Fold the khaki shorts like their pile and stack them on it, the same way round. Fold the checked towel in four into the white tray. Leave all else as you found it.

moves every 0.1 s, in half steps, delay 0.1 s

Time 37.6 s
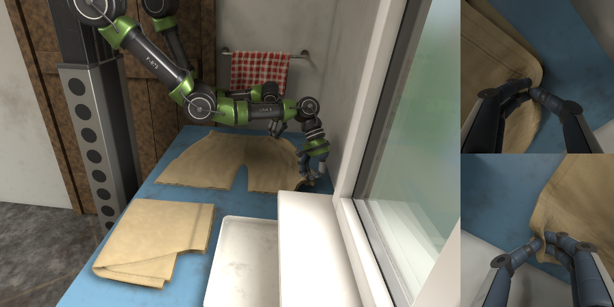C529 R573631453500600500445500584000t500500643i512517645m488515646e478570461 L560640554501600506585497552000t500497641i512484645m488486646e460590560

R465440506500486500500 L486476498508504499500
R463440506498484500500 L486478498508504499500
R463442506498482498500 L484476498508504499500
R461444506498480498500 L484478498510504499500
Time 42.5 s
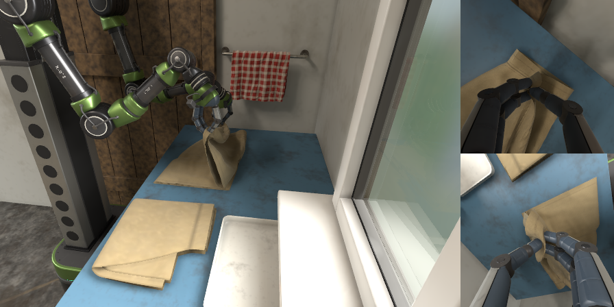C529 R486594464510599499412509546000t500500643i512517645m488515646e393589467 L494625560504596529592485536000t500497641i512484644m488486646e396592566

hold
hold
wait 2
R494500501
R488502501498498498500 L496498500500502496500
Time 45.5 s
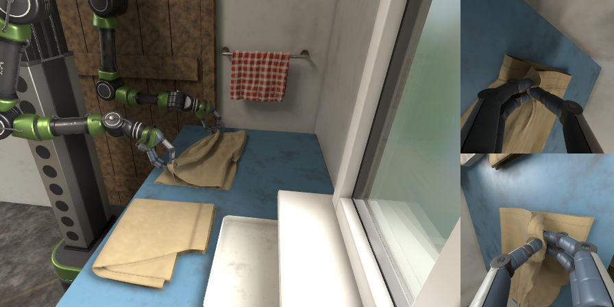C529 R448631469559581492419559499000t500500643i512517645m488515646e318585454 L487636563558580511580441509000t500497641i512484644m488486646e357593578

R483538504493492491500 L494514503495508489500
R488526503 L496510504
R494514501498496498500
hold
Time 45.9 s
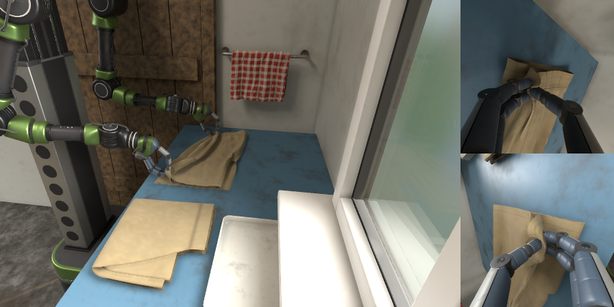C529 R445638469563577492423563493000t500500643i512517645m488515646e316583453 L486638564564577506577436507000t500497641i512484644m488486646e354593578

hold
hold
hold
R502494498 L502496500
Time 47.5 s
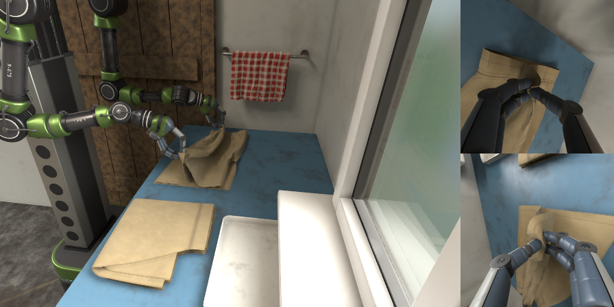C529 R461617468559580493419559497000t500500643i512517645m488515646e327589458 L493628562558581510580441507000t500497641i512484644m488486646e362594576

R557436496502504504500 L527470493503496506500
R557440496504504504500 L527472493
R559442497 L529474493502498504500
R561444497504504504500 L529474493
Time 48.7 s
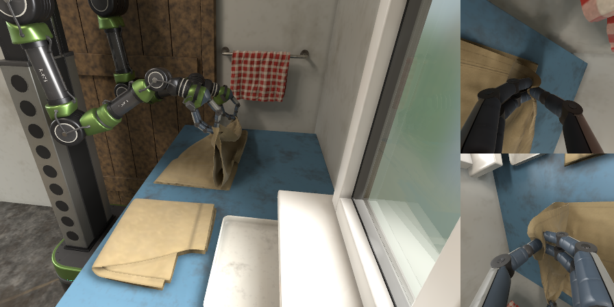C529 R492591467554584493416554506000t500500643i512517645m488515646e369595465 L509616559552584515584446510000t500497641i512484644m488486646e382595571

R571460494504506502500 L535482492500498502500
R565466495 L533484494500498502500
R553470496502504500500 L527486495500498502500
R539478496 L518492498
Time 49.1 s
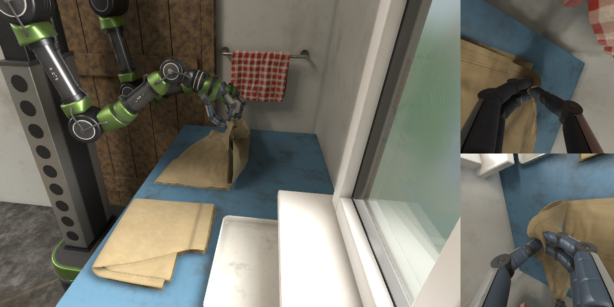C529 R503586466552585493415553509000t500500643i512517645m488515646e384592466 L515614558551585515584448511000t500497641i512484644m488486646e389594569

R525484497502502500500 L512494497
R512492497
hold
R500496500
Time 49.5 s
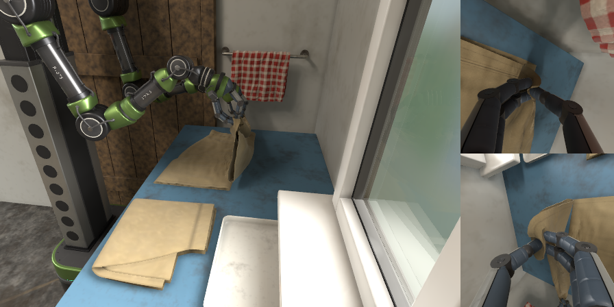C529 R508583465552585493415552511000t500500643i512517645m488515646e390590466 L517613558550585516585448511000t500497641i512484644m488486646e392593569

hold
hold
hold
hold
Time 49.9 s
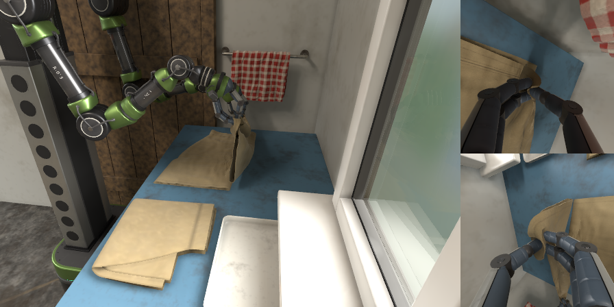C529 R508583465552585494415552511000t500500643i512517645m488515646e390590466 L517613557550585516585448511000t500497641i512484644m488486646e392593568

R494500501
R490504501 L494500501
R480510502 L490504503
R471518503498498498500 L486508502500500498500
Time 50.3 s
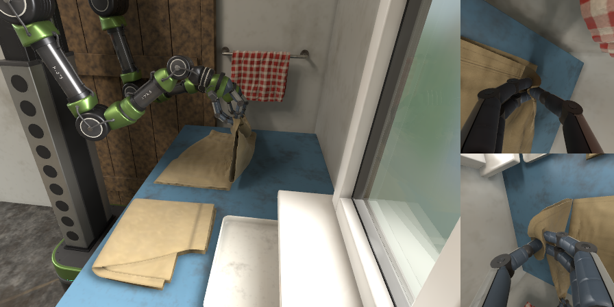C529 R507584465552585494415552511000t500500643i512517645m488515646e390590466 L517614558550585516585448511000t500497641i512484644m488486646e392593568

R459526505 L481512504500502496500
R451532506496496498500 L477514503498502496500
R443538507496496498500 L473518503498502496500
R441542507496496496500 L471518505499502494500
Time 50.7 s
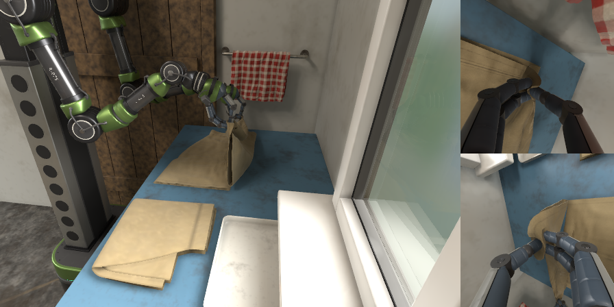C529 R501588466553585493416553509000t500500643i512517645m488515646e383592466 L514616558552584515584447510000t500497641i512484644m488486646e389594569

R439544507 L471520505499502494500
R439546507496496496500 L471522505499504494500
R439546507 L471522505499504494500
R441548507496496498500 L473524505
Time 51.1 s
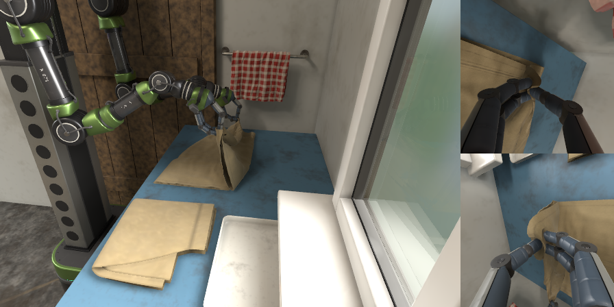C529 R492595467555583493417555506000t500500643i512517645m488515646e370594465 L510619559554583514582444509000t500497641i512484644m488486646e383595571

R441548507496496498500 L471524505499502494500
R443548507 L473522505499502494500
R443550506498496496500 L471524505499502494500
R445550506498496496500 L473522505499502494500
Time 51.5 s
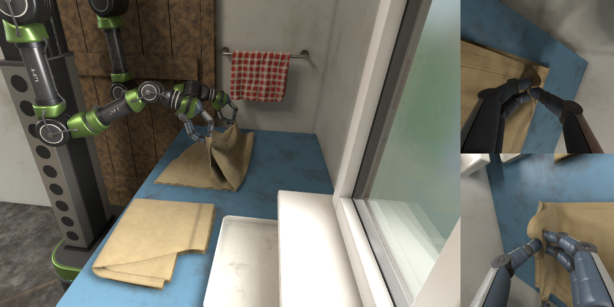C529 R483603469556582493418556504000t500500643i512517645m488515646e357595463 L506623559557581512581442509000t500497641i512484644m488486646e377595573

R445552506496496496500 L473524505499502494500
R445552506496496496500 L473522505499502494500
R445554506495496493500 L473524505499502494500
R445554506497496494500 L475524505499504494500
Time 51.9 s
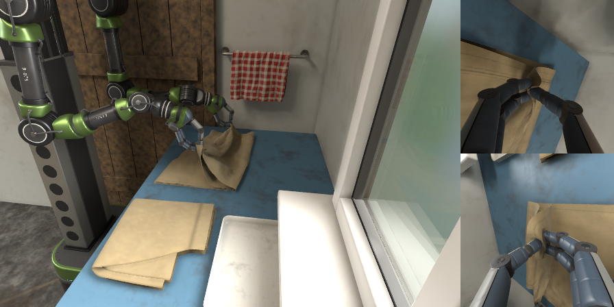C529 R474611469558581492419558501000t500500643i512517645m488515646e345594462 L502627560560579511579439508000t500497641i512484644m488486646e372595574

R447554506495496493500 L475524505499504494500
R447554506497496494500 L475524505499504494500
R449556506495496493500 L473524505499502494500
R449558504497496494500 L473526505499502494500
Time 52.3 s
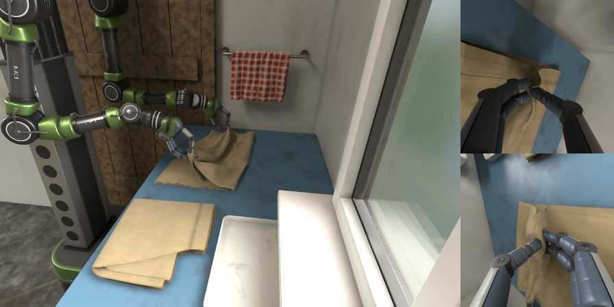C529 R466620470561579492421561498000t500500643i512517645m488515646e334591459 L498631561563577509577437507000t500497641i512484644m488486646e367595575

R449558504495496491500 L475524505499502494500
R449558504497496494500 L475524503497504494500
R451556506497496494500 L475524503497504494500
R455554505497496494500 L475524503499504494500
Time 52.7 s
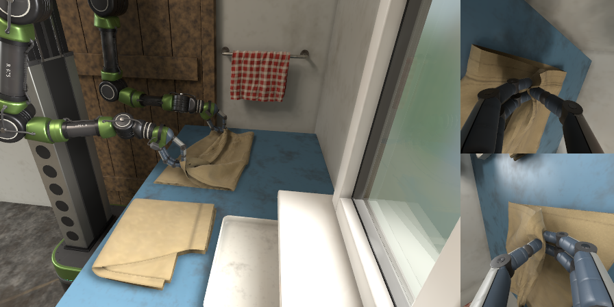C529 R459629471565576491424564495000t500500643i512517645m488515646e326589456 L495635561565575508575434507000t500497641i512484644m488486646e362594576

R461548506497496494500 L479522504498502496500
R467540504496496496500 L484516502498502496500
R477530503 L488512503
R484520502498498498500 L490508503
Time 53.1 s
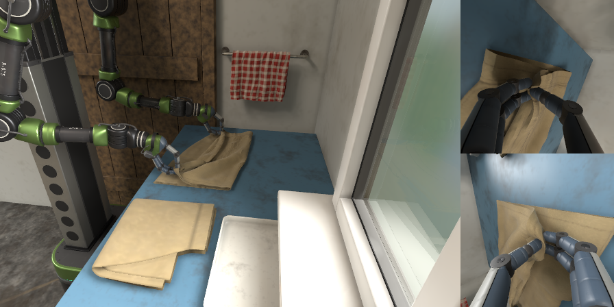C529 R453637471567574491426567493000t500500643i512517645m488515646e322586454 L492638562567574506573432506000t500497641i512484644m488486646e359594577

hold
L498502500
R498500500
hold
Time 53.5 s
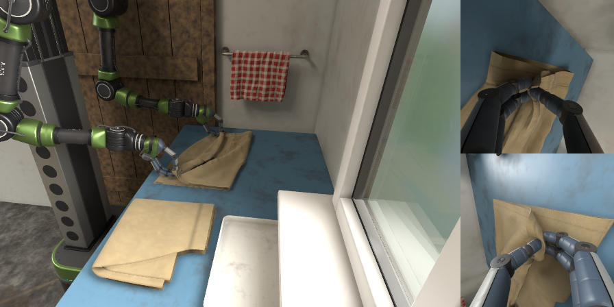C529 R451639472568573492426567492000t500500643i512517645m488515646e321586453 L491639562568573506573432506000t500497641i512484644m488486646e358593577

L500498500500500498500
hold
hold
hold
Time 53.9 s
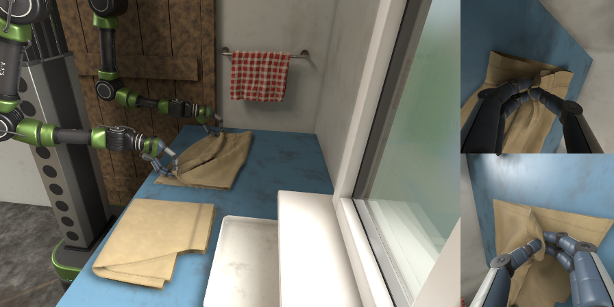C529 R451639472567573492426567492000t500500643i512517645m488515646e321586453 L491639562568573506573432506000t500497641i512484644m488486646e358593577

hold
R498500500 L496500502
R496500500 L492500503
R494500499 L489498505
R490498497 L487498505
